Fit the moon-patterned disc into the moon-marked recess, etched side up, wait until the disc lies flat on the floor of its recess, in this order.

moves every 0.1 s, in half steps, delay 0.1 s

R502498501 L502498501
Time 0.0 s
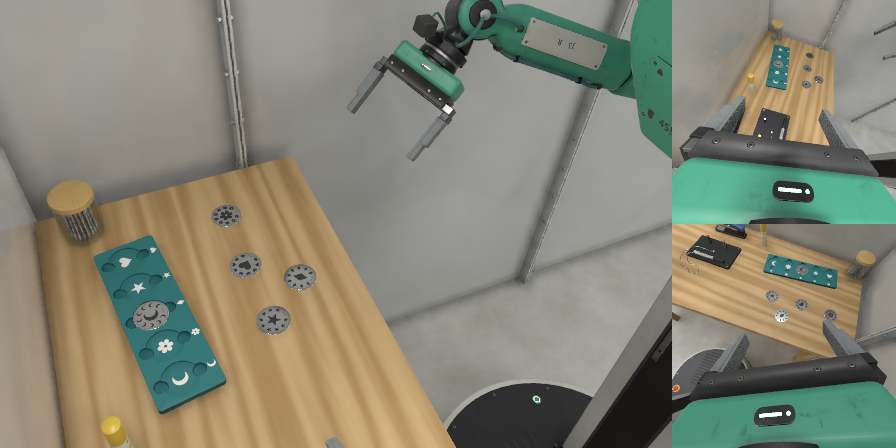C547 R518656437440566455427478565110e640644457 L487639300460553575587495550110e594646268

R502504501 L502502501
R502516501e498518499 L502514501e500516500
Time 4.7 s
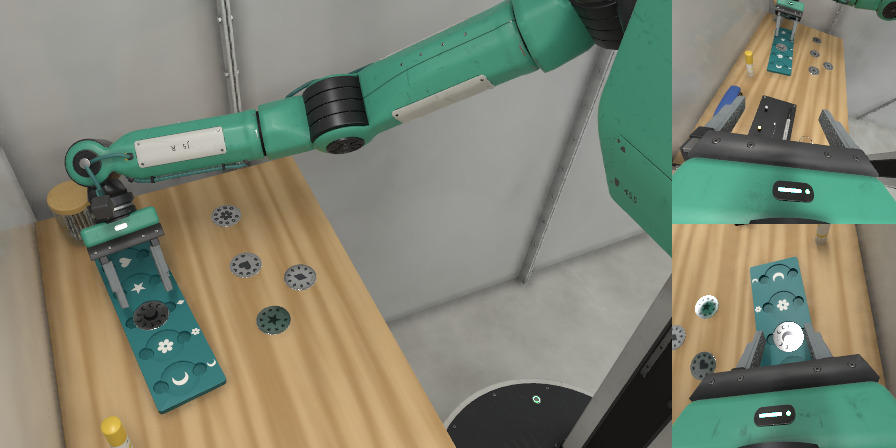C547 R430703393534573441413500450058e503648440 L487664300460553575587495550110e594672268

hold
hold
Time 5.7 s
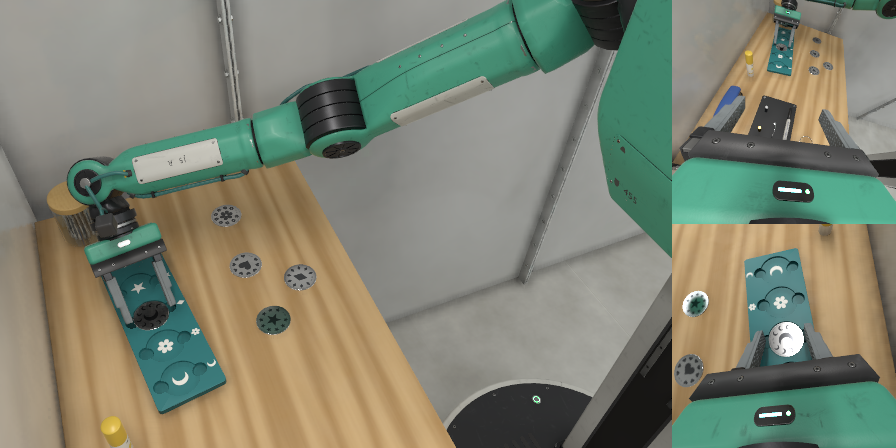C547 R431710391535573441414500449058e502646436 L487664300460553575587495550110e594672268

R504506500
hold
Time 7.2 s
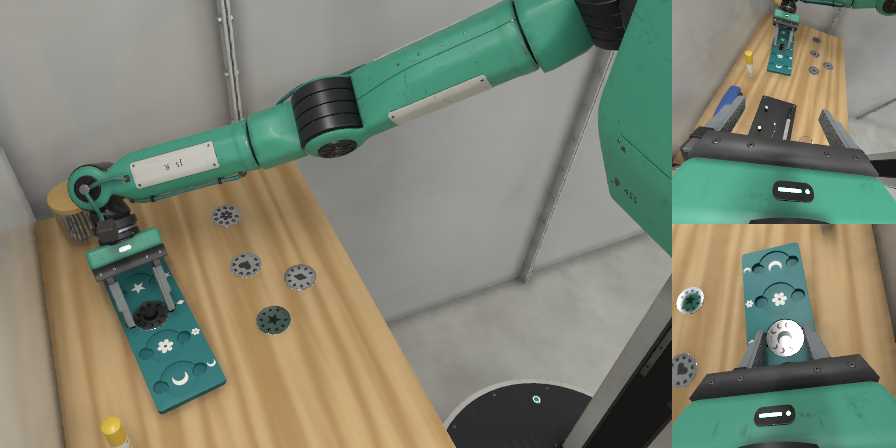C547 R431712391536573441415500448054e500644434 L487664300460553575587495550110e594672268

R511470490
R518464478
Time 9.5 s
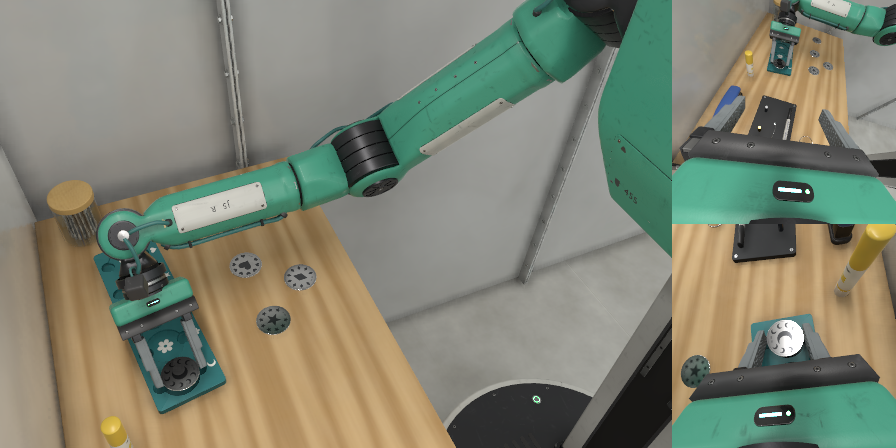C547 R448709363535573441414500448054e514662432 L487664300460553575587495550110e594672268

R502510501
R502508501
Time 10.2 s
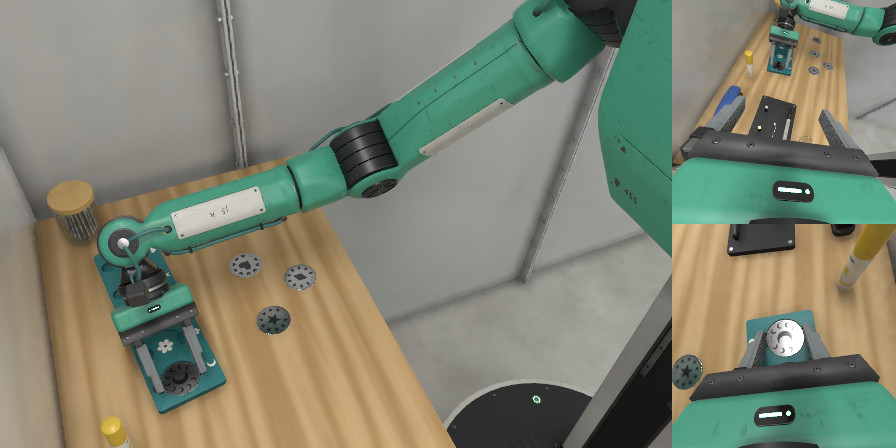C547 R447712363535573441414500448054e514662431 L487664300460553575587495550110e594672268

R502498501500500500510
R502498501500500500504
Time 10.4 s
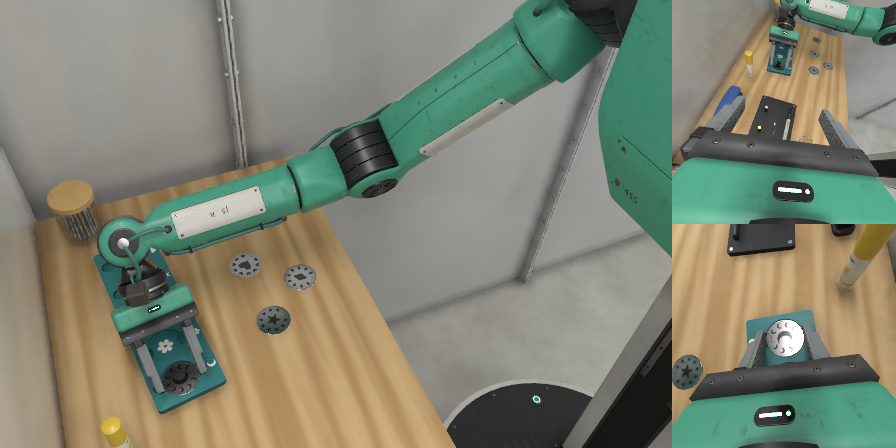C547 R447712363535573441414500448056e514662431 L487664300460553575587495550110e594672268

R502494501
R502486501502500501497
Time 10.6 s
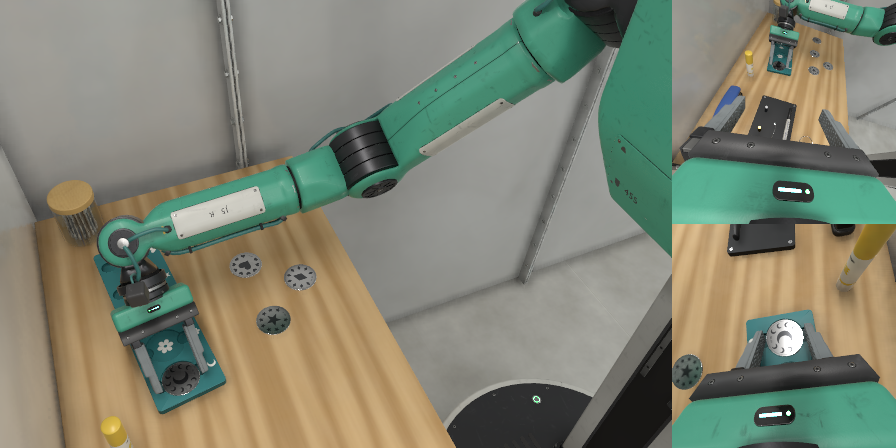C547 R447712363536573441414500448058e514662431 L487664300460553575587495550110e594672268

R502474501
R502462504e497498501
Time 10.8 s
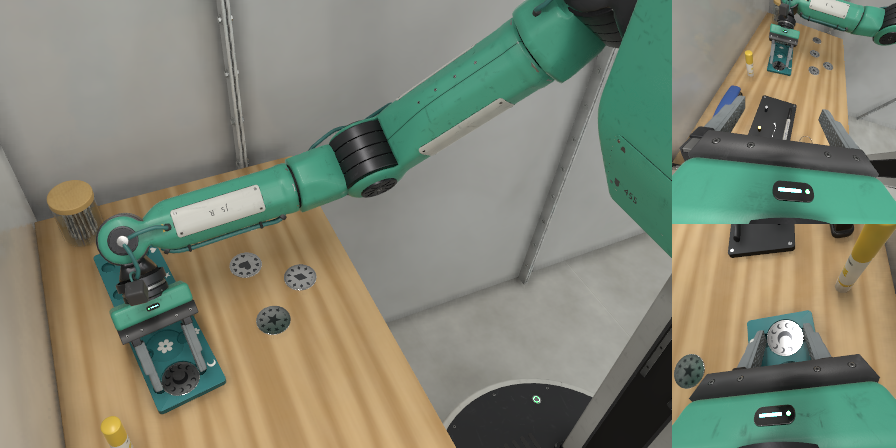C547 R447711364535573442414500448056e514662432 L487664300460553575587495550110e594672268

R498446511498500499540e493494503
R491432518498500499540e488486509
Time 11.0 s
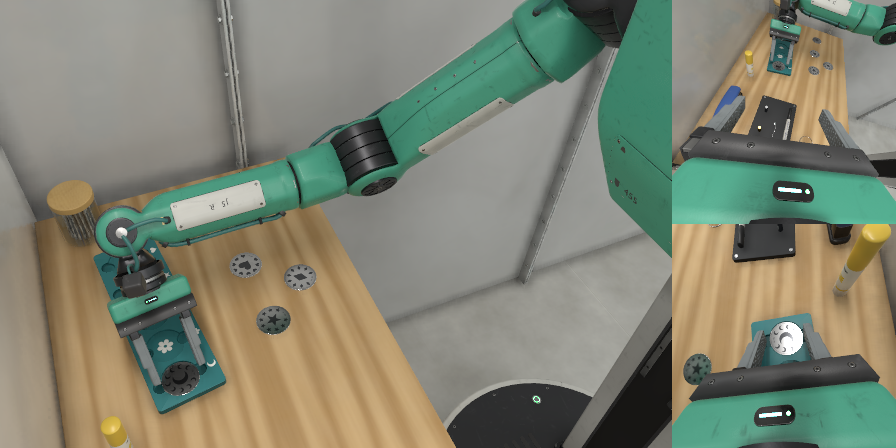C547 R447706364535573442414500448056e514662433 L487664300460553575587495550110e594672268

R485420526500500500540e480478514
R481416531500500500531e477474514
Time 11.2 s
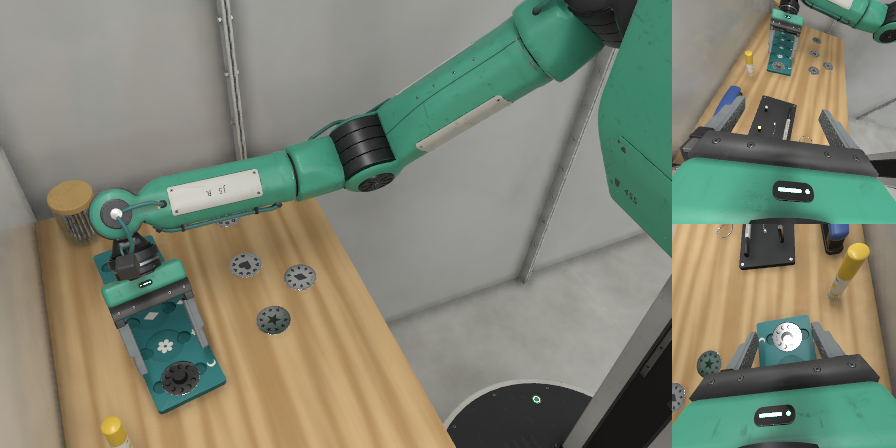C547 R446699366535573442414500448090e513661434 L487664300460553575587495550110e594672268

R484426530
R489446522
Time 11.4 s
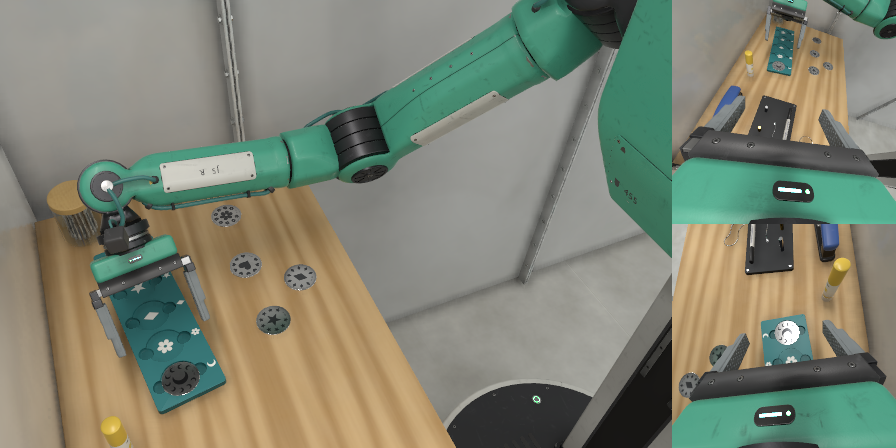C547 R443690370535573442414500448110e511659436 L487664300460553575587495550110e594672268

R493466515
hold
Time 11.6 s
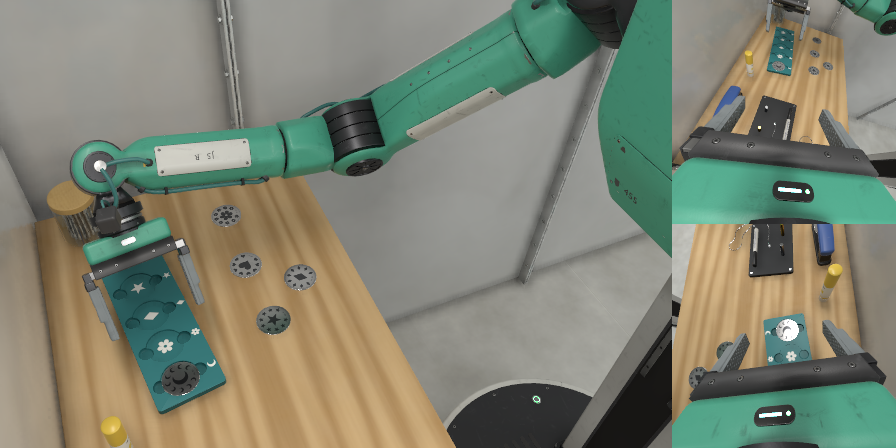C547 R442685372535573442414500448110e510657438 L487664300460553575587495550110e594672268

R502496501
hold
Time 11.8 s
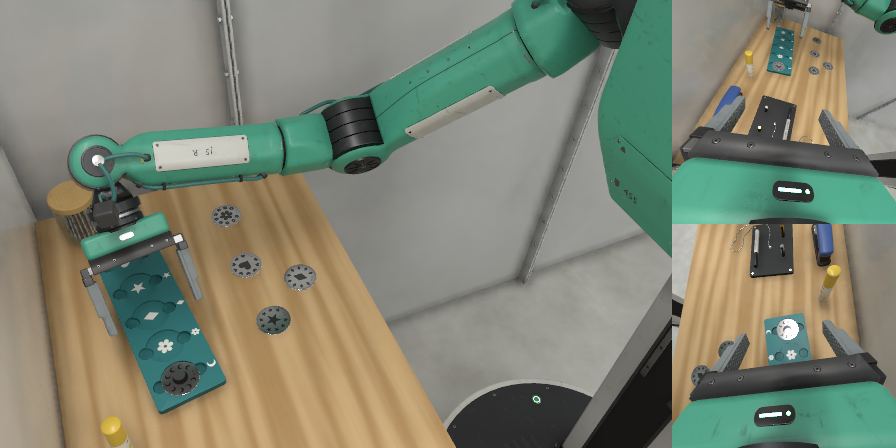C547 R442685373535573442414500448110e509656438 L487664300460553575587495550110e594672268

hold
hold
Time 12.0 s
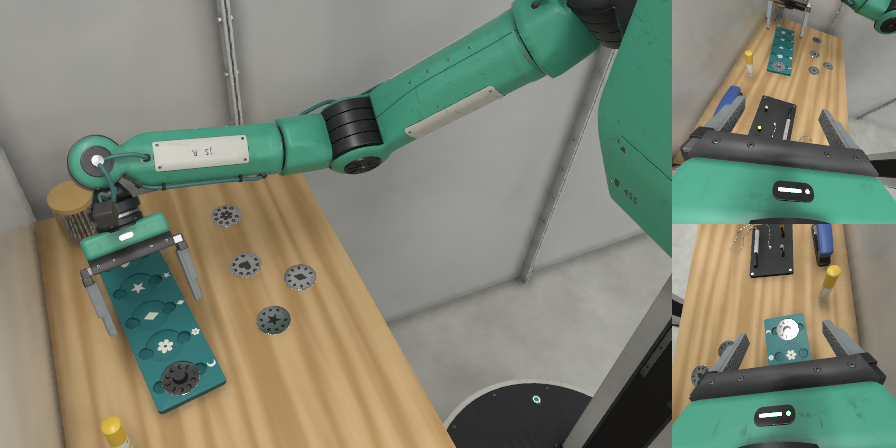C547 R442684373535573442414500448110e509656438 L487664300460553575587495550110e594672268

hold
hold
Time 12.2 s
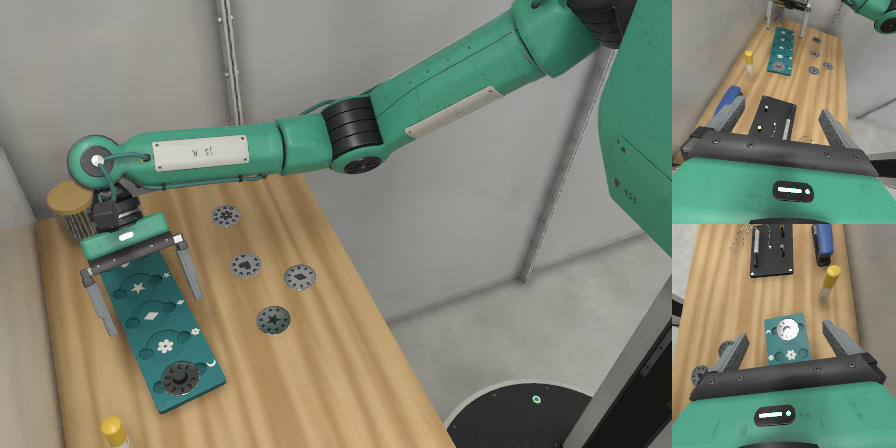C547 R442684373535573442414500448110e509656438 L487664300460553575587495550110e594672268

hold
hold
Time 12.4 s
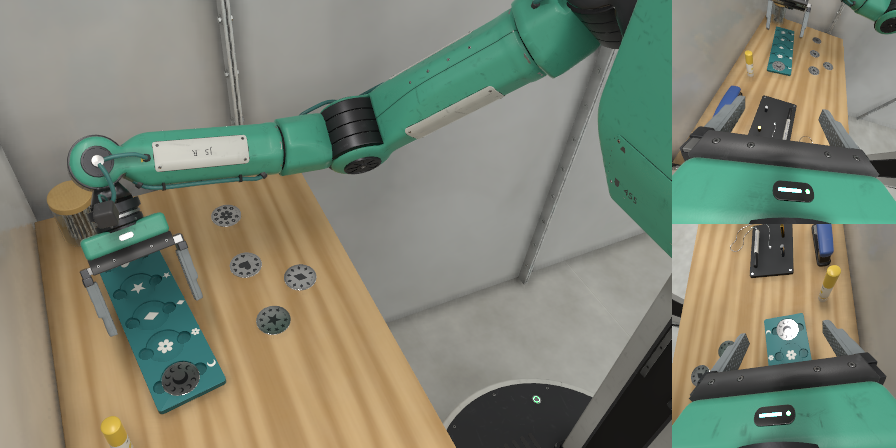C547 R442684373535573442414500448110e509656438 L487664300460553575587495550110e594672268

hold
hold
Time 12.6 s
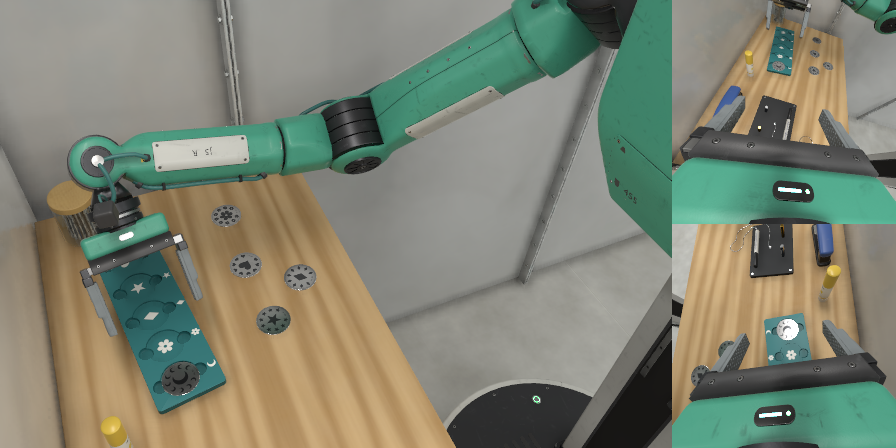C547 R442685373535573442414500448110e509656438 L487664300460553575587495550110e594672268

hold
hold
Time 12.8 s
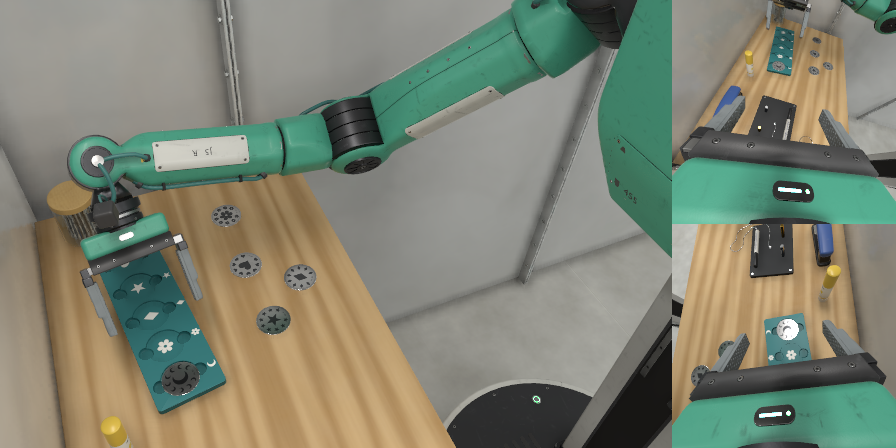C547 R442685373535573442414500448110e509656438 L487664300460553575587495550110e594672268

hold
hold
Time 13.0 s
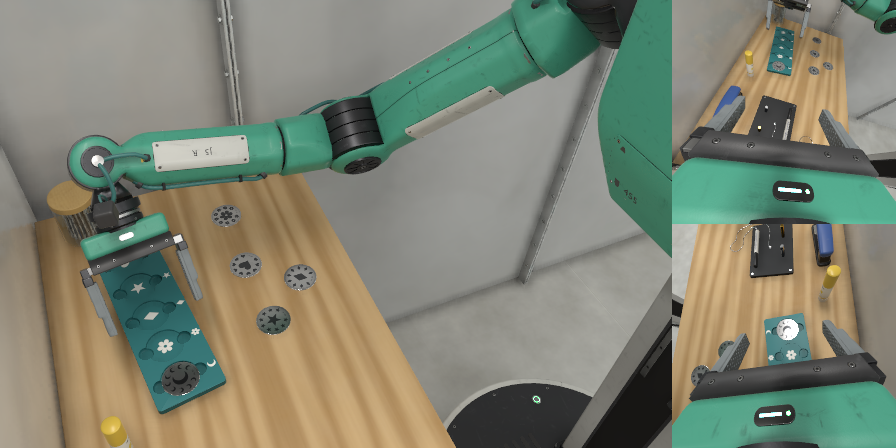C547 R442685373535573442414500448110e509656438 L487664300460553575587495550110e594672268

hold
hold
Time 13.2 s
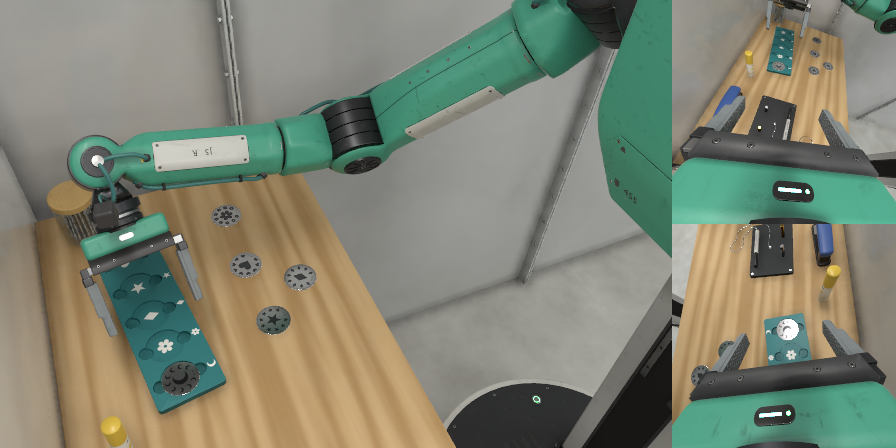C547 R442685373535573442414500448110e509656438 L487664300460553575587495550110e594672268

done
